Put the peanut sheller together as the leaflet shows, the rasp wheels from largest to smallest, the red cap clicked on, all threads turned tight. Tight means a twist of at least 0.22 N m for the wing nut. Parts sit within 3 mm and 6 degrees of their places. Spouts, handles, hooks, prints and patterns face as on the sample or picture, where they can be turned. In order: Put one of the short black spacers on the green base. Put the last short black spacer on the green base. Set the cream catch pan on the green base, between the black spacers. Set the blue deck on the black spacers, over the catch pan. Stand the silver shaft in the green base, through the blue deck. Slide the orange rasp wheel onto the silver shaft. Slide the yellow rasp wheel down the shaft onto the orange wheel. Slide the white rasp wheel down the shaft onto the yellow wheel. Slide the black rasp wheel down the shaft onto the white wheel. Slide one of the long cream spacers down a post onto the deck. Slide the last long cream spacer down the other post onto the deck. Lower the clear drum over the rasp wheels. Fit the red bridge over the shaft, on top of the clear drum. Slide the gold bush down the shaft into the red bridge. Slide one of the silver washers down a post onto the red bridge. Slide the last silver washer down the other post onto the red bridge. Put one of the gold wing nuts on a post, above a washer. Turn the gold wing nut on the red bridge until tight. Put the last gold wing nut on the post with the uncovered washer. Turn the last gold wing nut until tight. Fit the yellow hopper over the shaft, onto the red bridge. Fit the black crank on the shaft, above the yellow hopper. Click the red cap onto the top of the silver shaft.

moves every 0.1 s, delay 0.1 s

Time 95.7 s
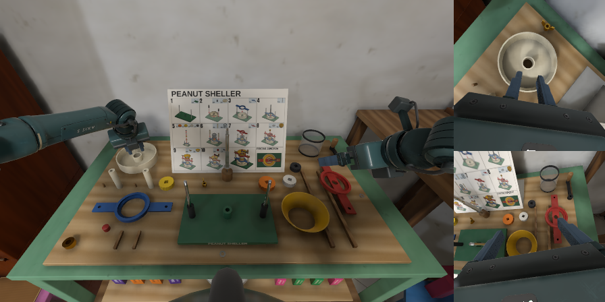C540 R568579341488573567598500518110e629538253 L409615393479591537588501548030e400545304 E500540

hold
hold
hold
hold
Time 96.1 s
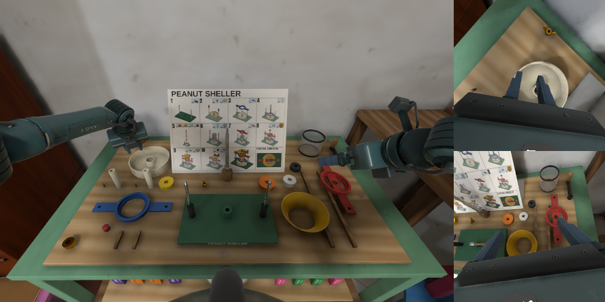C540 R568579341488573567598500518110e629538253 L408615395479591537587501549030e401546305 E500540

hold
hold
L507500497500503500519
L515500492500505500500
L524499487500508500500e492491496
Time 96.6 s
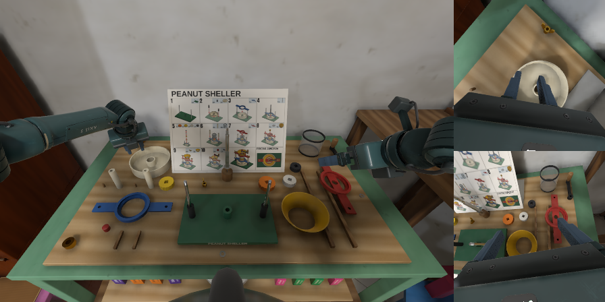C540 R568579341488573567598500518110e629538253 L412615393480591538589501545042e400545304 E500540

L529499484500510500500
L526500486500509500500
L518501491500507500500
L508500496
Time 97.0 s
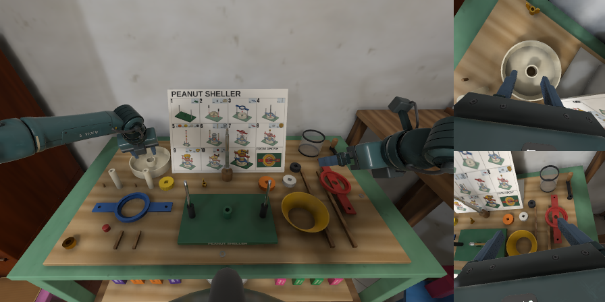C540 R568579341488573567598500518110e629538253 L422615388485590540594501533049e397542303 E500540

hold
hold
L500500500
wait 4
L500505502
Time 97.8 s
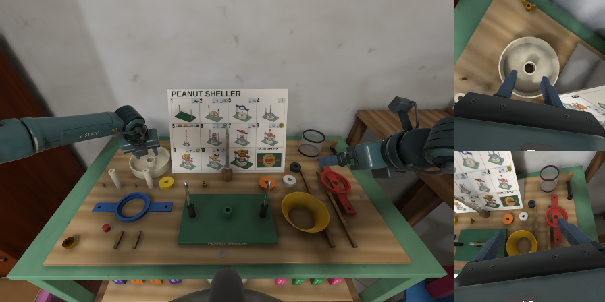C540 R568579341488573567598500518110e629538253 L422615387485590540595501533049e397542303 E500540

L499512505
L498518508
L497521509
L497520509
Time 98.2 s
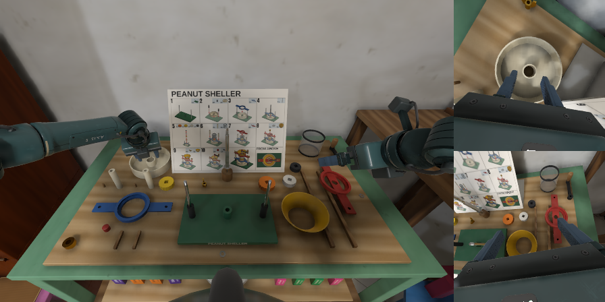C540 R568579341488573567598500518110e629538253 L422622390485591540595501532049e400547304 E500540

L497517508
L498513506
L499510504
L500506502
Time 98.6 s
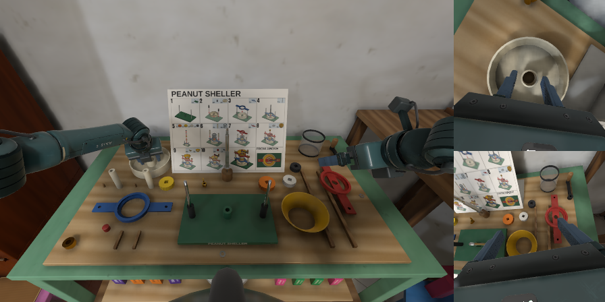C540 R568579341488573567598500518110e629538253 L421628393485590540595501532049e404551306 E500540

hold
hold
hold
L499499500500500500497
hold
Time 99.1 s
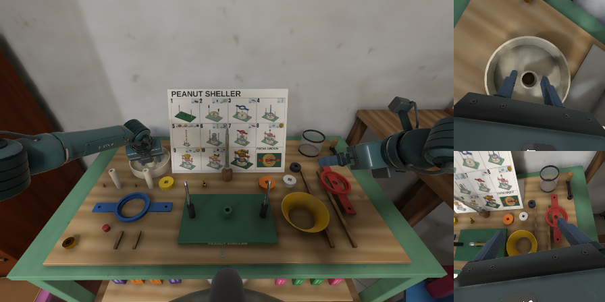C540 R568579341488573567598500518110e629538253 L421629393485590540595501532046e405551306 E500540

L500500500500500500497
hold
L500500500500500500497
L500500500
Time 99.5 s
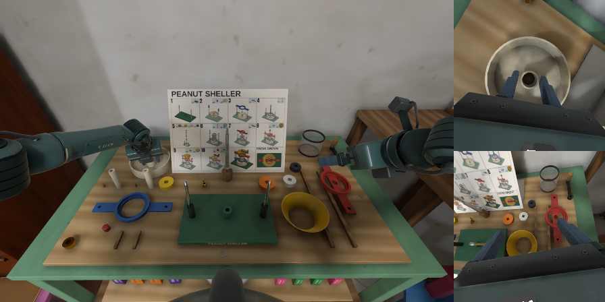C540 R568579341488573567598500518110e629538253 L421629393485590540595501532040e405551306 E500540

L500500500500500500497
hold
L500500500500500500497
hold
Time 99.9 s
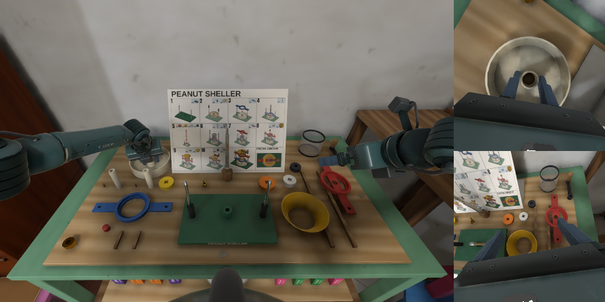C540 R568579341488573567598500518110e629538253 L421629393485590540595501532034e405551306 E500540

L500500500500500500497
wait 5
L500492500
L500483500
L498472497500501500500
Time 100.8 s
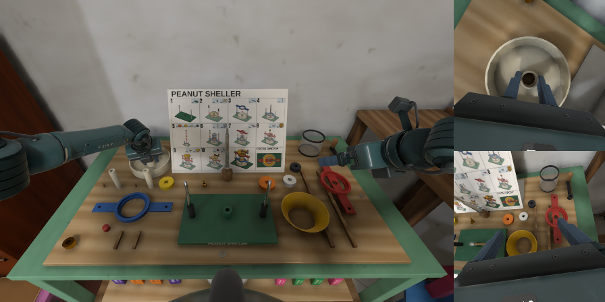C540 R568579341488573567598500518110e629538253 L421627393485590540595501532033e403549305 E500540

L496464493500502500500
L494455490500502500500
L494452487499503500500
L499452484499505500500
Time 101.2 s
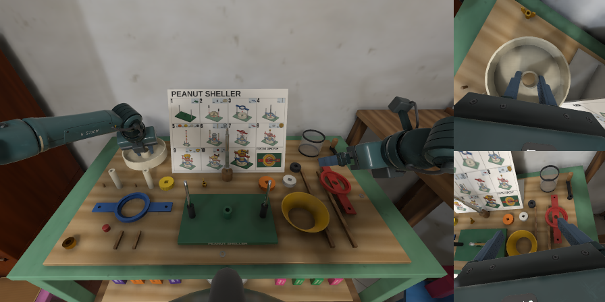C540 R568579341488573567598500518110e629538253 L419610390486590540595501530033e394540301 E500540

L508455481499506500500e483474486
L522464478499507500500
L535477477499508500500
L544489477499509500500
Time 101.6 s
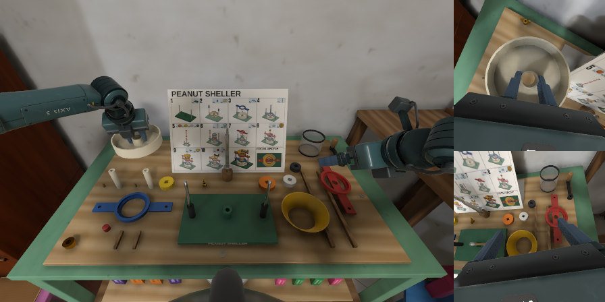C540 R568579341488573567598500518110e629538253 L425593381491591541598501521033e389531297 E500540

L548497478500508500500
L549500479500508500500
L549501479499508500500
L548501478500508500500
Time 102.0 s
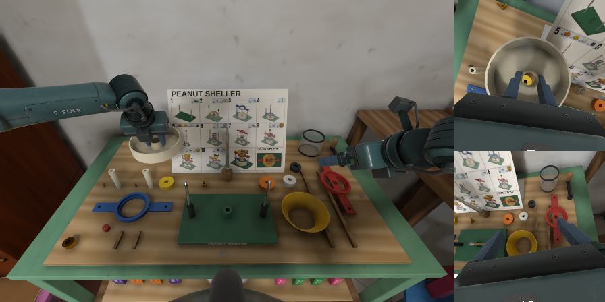C540 R568579341488573567598500518110e629538253 L446591372495591541600501508033e394530300 E500540

L548501478500509499500e518495511
L549501479500509499500
L549500479500508500500
L548502478500508500500
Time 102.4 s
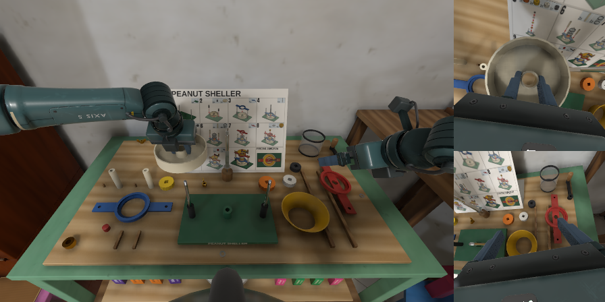C540 R568579341488573567598500518110e629538253 L467591362501591542600501495033e403528305 E500540

L546504476500508500500
L543510473500507499500
L538516470501506499500
L529524467501504500500
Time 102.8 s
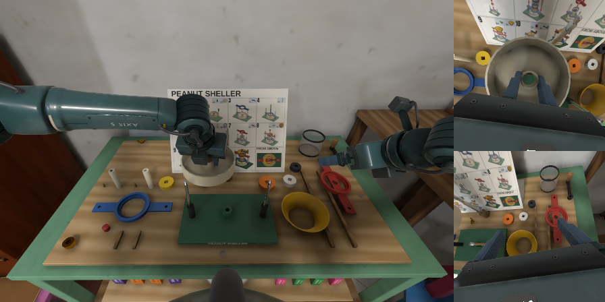C540 R568579341488573567598500518110e629538253 L486595351506591542599501484033e413531310 E500540

L522530466500503500500e519513507
Re500501500 L514533469e514514505
L508533474
L503528484
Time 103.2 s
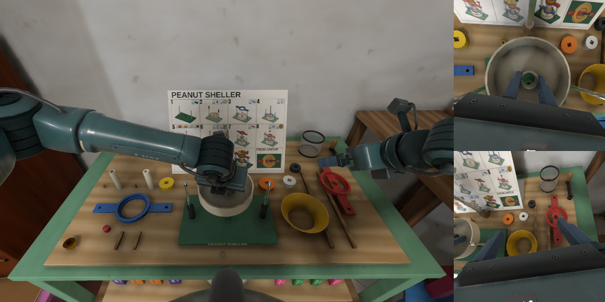C540 R568579341488573567598500518110e629538253 L495608338508590542598501481033e420537313 E500540

L501518495
L500509500
L500503500
hold
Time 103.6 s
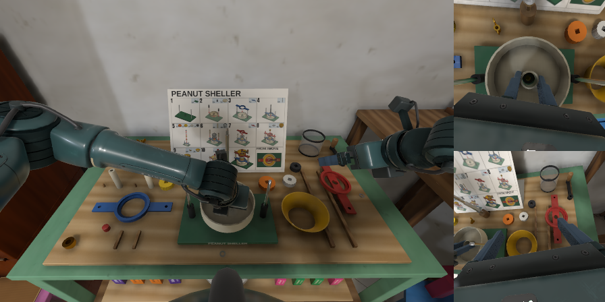C540 R568579341488573567598500518110e629538253 L496615335508590542598500481033e421540313 E500540

hold
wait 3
L500504500
L500508500501500500500
L500509500
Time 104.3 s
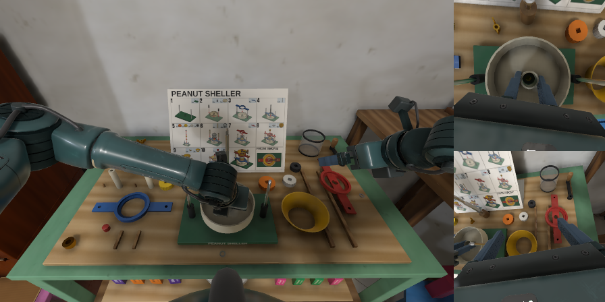C540 R568579341488573567598500518110e629538253 L496617335508590542598501481033e421542313 E500540

L500507500
L500504500
hold
hold
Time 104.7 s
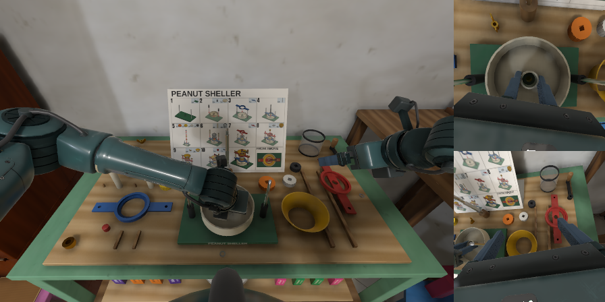C540 R568579341488573567598500518110e629538253 L496619335508590543598501481033e421543313 E500540

L501507499
L500514499
L500515500
L500512500
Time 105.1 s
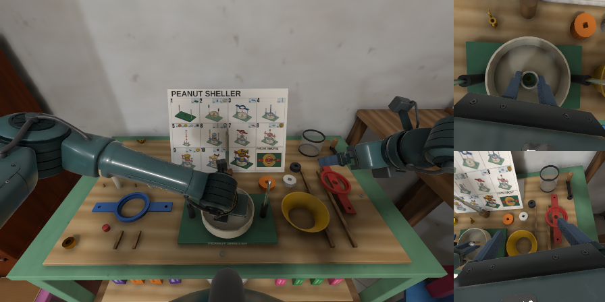C540 R568579341488573567598500518110e629538253 L496623335508590542598501481033e422546313 E500540

L500506500
hold
hold
L500501500500500500511
hold
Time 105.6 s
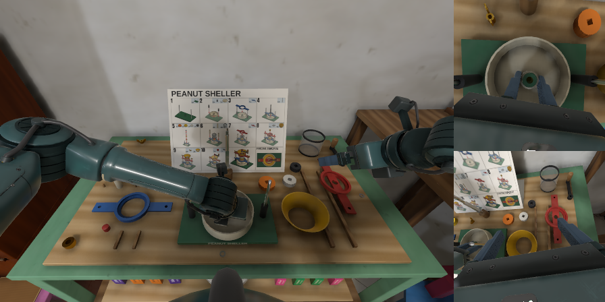C540 R568579341488573567598500518110e629538253 L496625335508590543598501481033e422547313 E500540

hold
hold
hold
hold
L499493497e501491501
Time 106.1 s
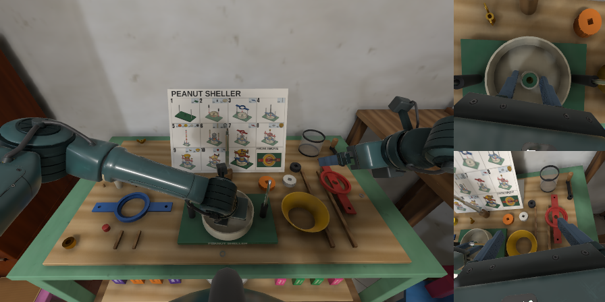C540 R568579341488573567598500518110e629538253 L496625335508590543598501481044e422547313 E500540

L498486493e499487501
L496479490e493488499
L491478487499502500500e486488497
L477482483498506501500e474484494
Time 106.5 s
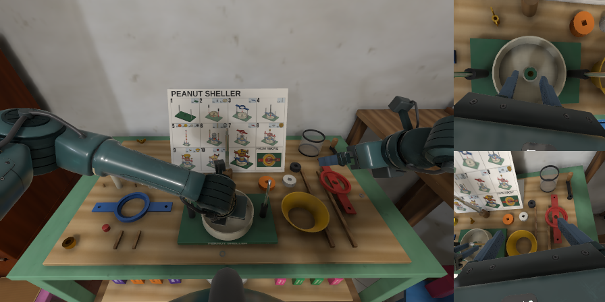C540 R568579341488573567598500518110e629538253 L494618331508590542598501479044e419542312 E500540

L463488481497510502500e459486487
L455492485497511502500e451486480
L451495492498511501500e446487473
L449500499498511501500e449489468
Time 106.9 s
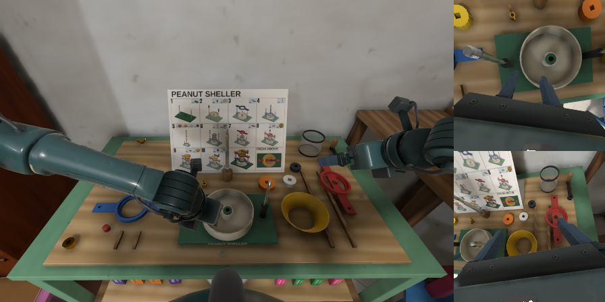C540 R568579341488573567598500518110e629538253 L475613324512592537593502464044e399536304 E500540

L450501506498510501500
L451503512498508501500
L451503515498508501500
L451503516499508501500
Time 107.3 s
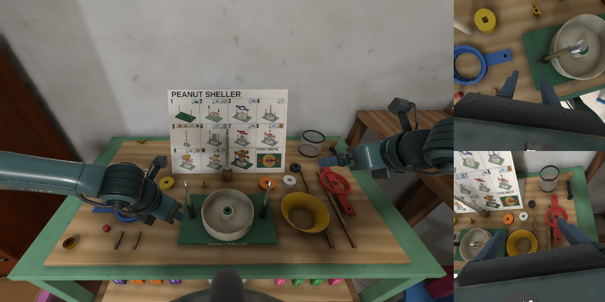C540 R568579341488573567598500518110e629538253 L454615329516593533588502452044e380533288 E500540

L451504516499508500500
L451504516499508500500e478507467
L452504516499508501500e483507472
L455503514499507501500e488504478
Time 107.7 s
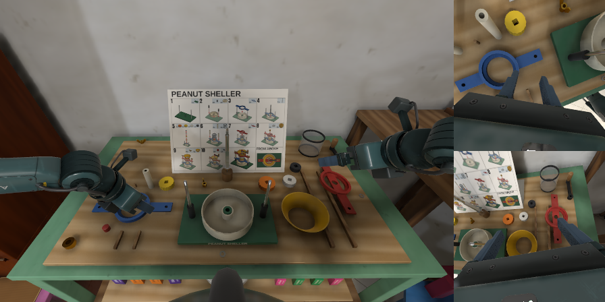C540 R568579341488573567598500518110e629538253 L432616335520594529582501442044e370535274 E500540

L459502513500506501500e492501484
L469502510500505500500
L481502506500504500500
L491501503
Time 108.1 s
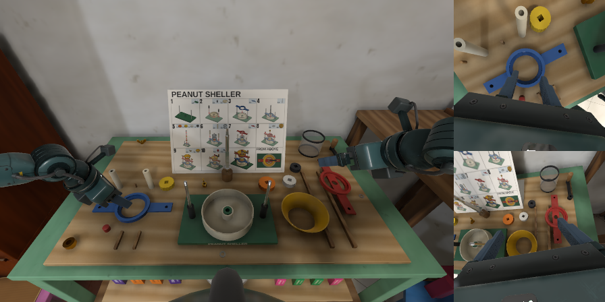C540 R568579341488573567598500518110e629538253 L419617339522594527577500436044e367536269 E500540

hold
hold
hold
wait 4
L501503501500500500540
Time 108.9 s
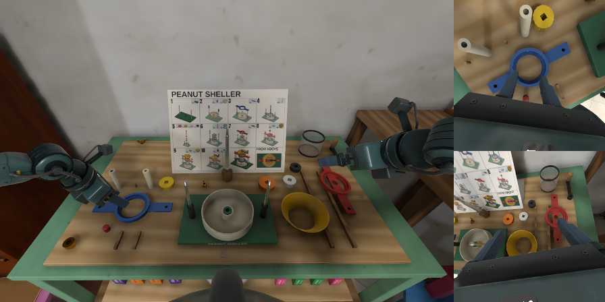C540 R568579341488573567598500518110e629538253 L418617340521594527577501436044e367536269 E500540

L501507502500500500540
L502511503500500500540
L503513504500500500540
L504515504500500500540
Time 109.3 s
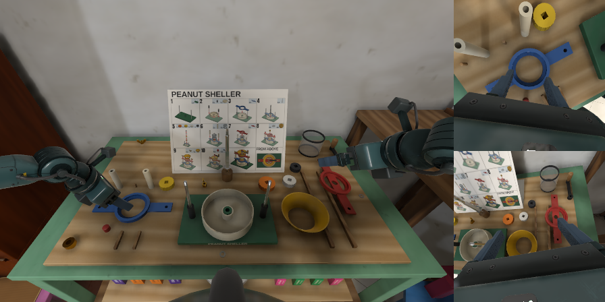C540 R568579341488573567598500518110e629538253 L419621341521594527577501436067e368537270 E500540

L504516504500500500538
L503515504
L503513503
L503511503
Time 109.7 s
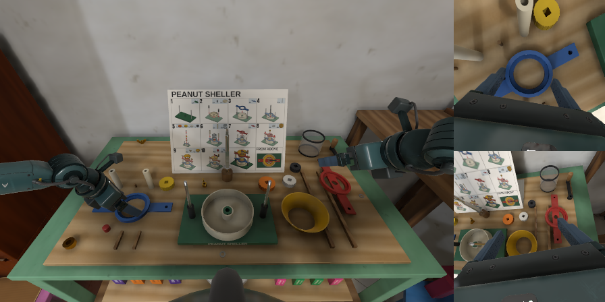C540 R568579341488573567598500518110e629538253 L420628343521594527577501436103e371539275 E500540

L502509503
L501507502
L501505501
L501503501
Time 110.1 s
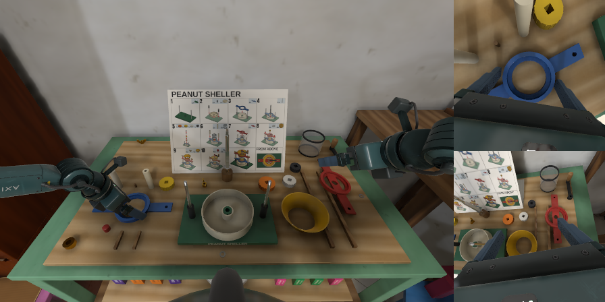C540 R568579341488573567598500518110e629538253 L421631343521594527577501436110e372540277 E500540

hold
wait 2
L500500500500500500497
hold
hold
